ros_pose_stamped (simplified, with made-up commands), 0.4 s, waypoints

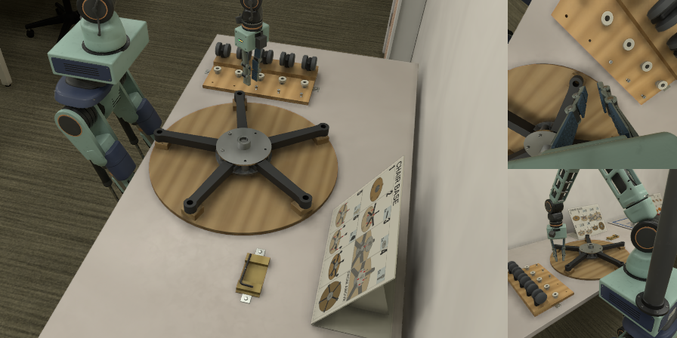R 485 87 105, 0 -1 -100, 52 86 -1, 26. Base. Camera 848 -1335 1116, -17 69 -70, 97 25 1
pose: {position: {x: 0.4852, y: 0.0872, z: 0.1047}, orientation: {x: -0.268, y: -0.963, z: 0.004, w: 0.000}}
gripper: {position: 0.0257}
base: {forward: 0.0000, left: 0.0000, turn_left: 0.000}

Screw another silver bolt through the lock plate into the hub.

pose: {position: {x: 0.4858, y: 0.1500, z: 0.0726}, orientation: {x: -0.035, y: -0.999, z: 0.000, w: 0.001}}
base: {forward: 0.0001, left: 0.0000, turn_left: 0.000}
